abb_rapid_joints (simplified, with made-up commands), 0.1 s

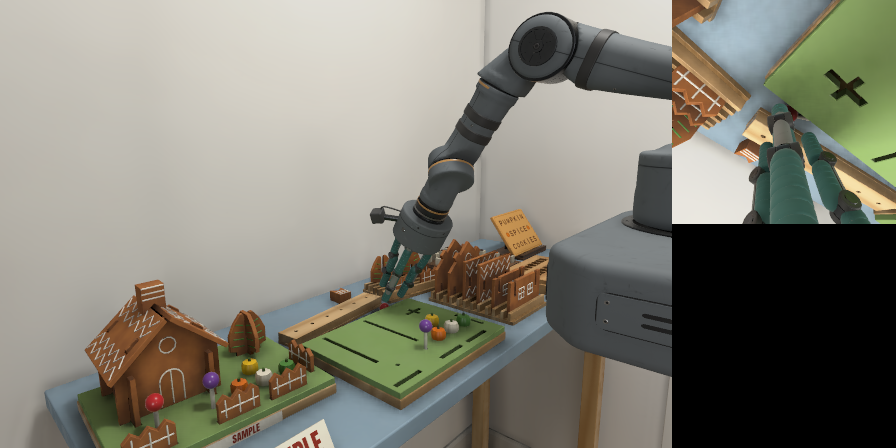R joints 106 -110 61 87 -53 5 152, 586 -128 57, 50 -3 -87, -86 13 -50, 35. Torso joints 855. Base. Camera -9 572 381, 72 -66 -19, -68 -73 -4
MoveAbsJ [105.6,-109.8,60.9,86.6,-53.5,5.4,151.7], v10, fine, tool0;
g_MoveTo 34.7;
Set_torso [854.6];
Set_base [0.0,0.0,0.0];

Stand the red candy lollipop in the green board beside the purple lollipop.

MoveAbsJ [107.4,-110.4,62.3,85.2,-51.8,2.4,153.2], v80, fine, tool0;
Set_base [0.1,0.0,0.0];
